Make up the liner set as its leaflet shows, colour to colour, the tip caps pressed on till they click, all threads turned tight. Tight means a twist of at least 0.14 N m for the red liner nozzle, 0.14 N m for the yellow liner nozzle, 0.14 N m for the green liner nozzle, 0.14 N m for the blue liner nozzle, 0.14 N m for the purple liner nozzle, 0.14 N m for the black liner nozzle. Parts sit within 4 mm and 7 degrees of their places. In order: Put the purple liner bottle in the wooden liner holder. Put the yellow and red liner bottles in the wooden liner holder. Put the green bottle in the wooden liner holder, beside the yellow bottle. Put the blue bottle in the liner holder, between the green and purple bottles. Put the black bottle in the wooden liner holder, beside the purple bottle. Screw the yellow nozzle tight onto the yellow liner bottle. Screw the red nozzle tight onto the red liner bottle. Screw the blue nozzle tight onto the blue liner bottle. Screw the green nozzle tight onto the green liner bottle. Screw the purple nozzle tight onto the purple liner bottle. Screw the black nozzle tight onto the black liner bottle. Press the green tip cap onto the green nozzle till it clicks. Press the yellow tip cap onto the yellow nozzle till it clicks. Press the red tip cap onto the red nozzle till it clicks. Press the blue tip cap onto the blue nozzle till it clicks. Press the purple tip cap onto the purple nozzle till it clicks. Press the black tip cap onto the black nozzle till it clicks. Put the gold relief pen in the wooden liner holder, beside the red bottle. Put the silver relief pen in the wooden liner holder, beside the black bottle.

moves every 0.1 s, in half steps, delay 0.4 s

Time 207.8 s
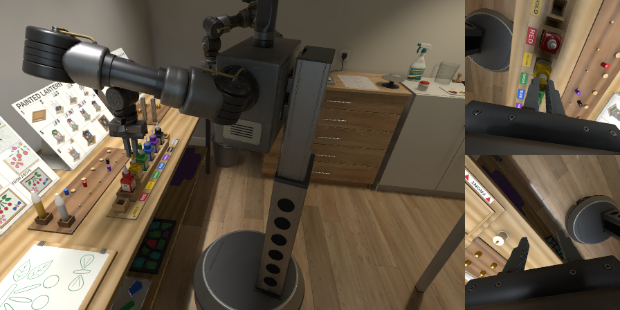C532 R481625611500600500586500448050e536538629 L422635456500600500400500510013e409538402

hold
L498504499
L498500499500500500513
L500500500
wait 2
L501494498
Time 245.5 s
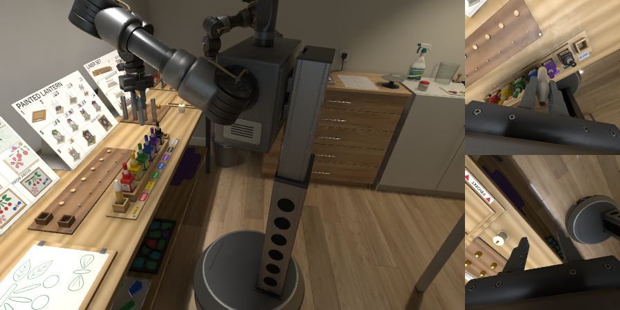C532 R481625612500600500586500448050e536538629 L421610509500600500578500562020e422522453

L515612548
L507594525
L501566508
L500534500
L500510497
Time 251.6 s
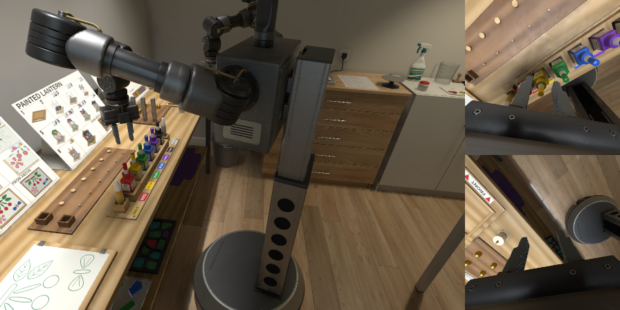C532 R481625611500600500586500448050e536538629 L414625463500600500581500559035e411532407

done
